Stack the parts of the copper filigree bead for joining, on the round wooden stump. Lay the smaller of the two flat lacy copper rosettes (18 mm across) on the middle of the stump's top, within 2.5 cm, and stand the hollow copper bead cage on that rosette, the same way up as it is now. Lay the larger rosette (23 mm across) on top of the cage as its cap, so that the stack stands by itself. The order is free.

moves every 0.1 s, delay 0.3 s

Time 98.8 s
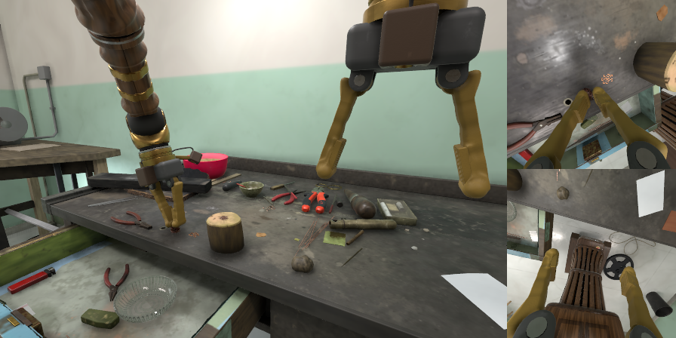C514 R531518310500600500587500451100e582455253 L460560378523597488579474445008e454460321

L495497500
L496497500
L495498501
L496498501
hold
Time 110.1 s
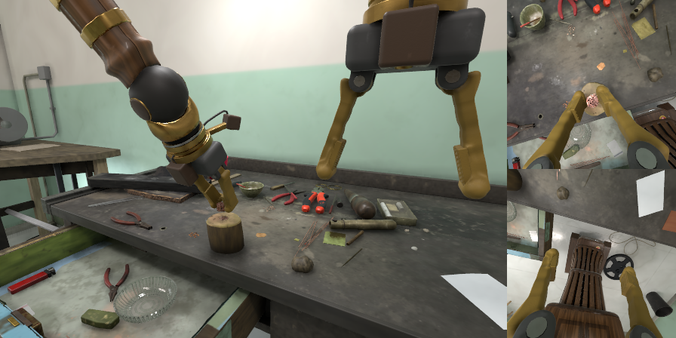C514 R532518310500600500587500451100e582455253 L487543364530585543582500443018e428437311

L500511500
hold
hold
hold
L498501497500500500514
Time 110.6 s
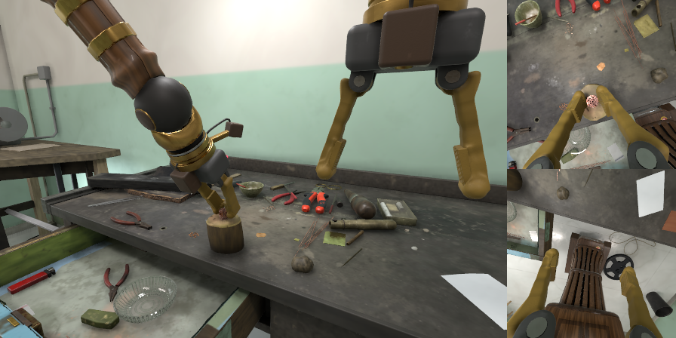C514 R531518310500600500587500451100e582455253 L488547365530585543582500443018e429440313

hold
hold
L499500498
hold
hold
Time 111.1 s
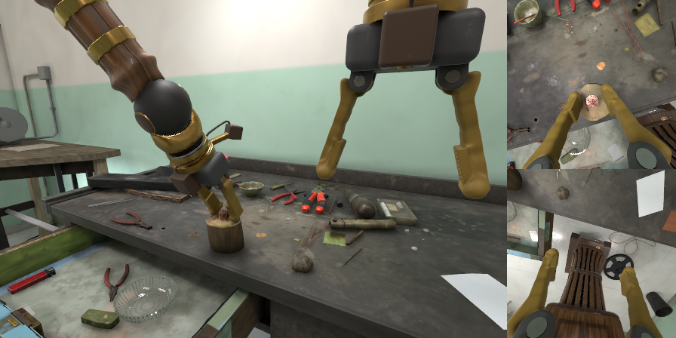C514 R531518310500600500587500451100e582455253 L488547365530585543582500443032e428441313

L498500498
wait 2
L496490494
L493478489
L487467478
L481463470e500467477
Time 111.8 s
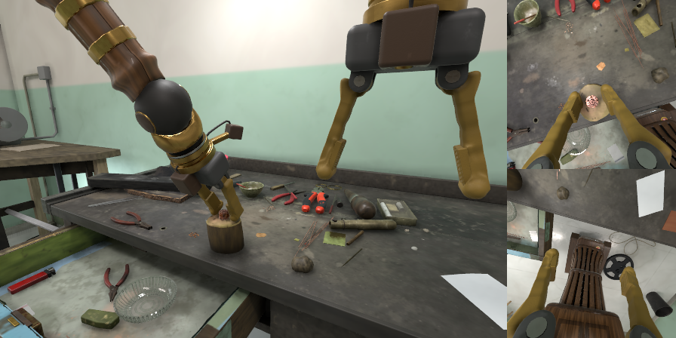C514 R531518310500600500587500451100e582455253 L488547365530585543582500443032e428440313

L483472473e501476482
L488484482
hold
hold
hold
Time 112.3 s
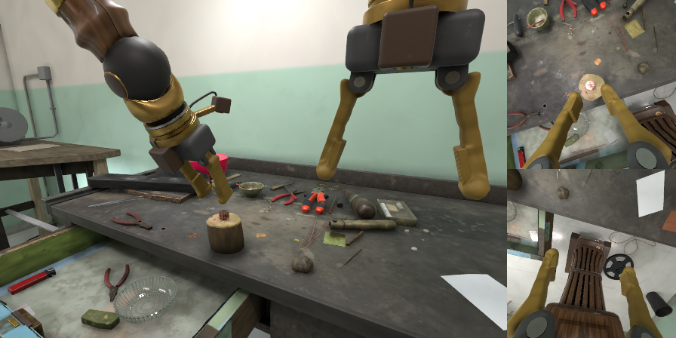C514 R531518310500600500587500451100e582455253 L484536357531584544582500443032e424431306

hold
hold
hold
hold
hold
